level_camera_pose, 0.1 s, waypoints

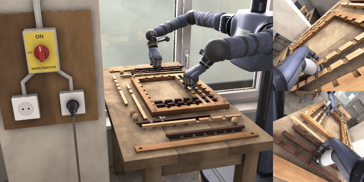R 122 570 1793, 0 100 0, 21 0 -98, 4, tips 15 33 124, 15 61 126, 6 43 74, -10 40 66, -21 39 59. L 263 565 1441, -4 100 1, 98 3 21, 4, tips 16 -34 124, 16 -61 125, 7 -45 63, -10 -43 56, -22 -42 51. Base. Camera 587, -1 37 93, 100 2 0
R531643698500600500521500402004t500500500i500500500m500500500r500500500l500500500 L566641610496600501598503521004t500500500i500500500m500500500r500500500l500500500 B500500500

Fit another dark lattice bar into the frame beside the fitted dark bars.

R531642698499600500521500402000t500503500i501495500r500500501l501500501 L566641610497600501598503521005t500502500i500498500r500501500 B500500499
